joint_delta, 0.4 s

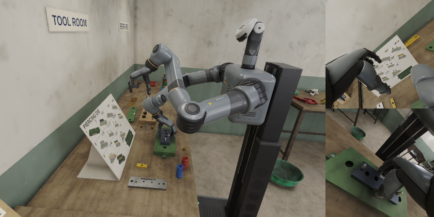R joints 64 34 -73 95 105 -96 -112, 426 -37 47, 1 2 -100, -100 -5 -1, 53, tips 17 10 124, 27 79 125, 6 80 125, -15 79 121. L joints 63 46 -39 118 50 -103 65, 574 82 345, 0 0 -100, -100 0 0, 54, tips 17 4 124, 28 -90 124, 6 -44 75, -13 -40 67. Torso joints 685. Base. Camera 385 976 633, 7 -92 -38, -99 -10 6

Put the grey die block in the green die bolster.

R508520520522520488520512t500492499i501510500m500510500r499510500 L501500500501500499501476t500482484i499517485m500501500r500500500 B500500500
